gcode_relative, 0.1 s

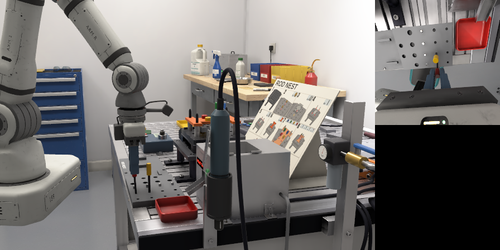R 407 -73 884, 0 0 -100, 34 -94 0, 12. Camera 627 -976 1190, -9 97 -21, 100 9 -1

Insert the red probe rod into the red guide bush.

G91 G1 X0.0 Y0.0 Z0.0 A0.0 B0.0 C0.0 S0.0
